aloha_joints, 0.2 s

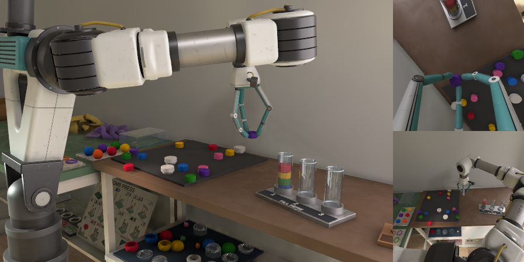R joints 104 41 -92 94 -92 87 112, 605 -133 128, 18 0 -98, -49 87 -9, 27, tips 0 -22 199, 14 8 197, -19 12 199. Torso joints 270. Base. Camera -293 -916 388, 64 73 -21, 75 -66 0
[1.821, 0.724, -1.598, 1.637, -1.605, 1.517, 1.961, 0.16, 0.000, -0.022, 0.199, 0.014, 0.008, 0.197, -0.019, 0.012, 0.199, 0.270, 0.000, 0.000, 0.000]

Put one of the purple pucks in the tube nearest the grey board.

[1.845, 0.925, -1.578, 1.758, -1.581, 1.559, 1.879, 0.07, 0.000, -0.018, 0.198, 0.013, 0.008, 0.197, -0.014, 0.005, 0.197, 0.270, 0.000, 0.000, 0.000]
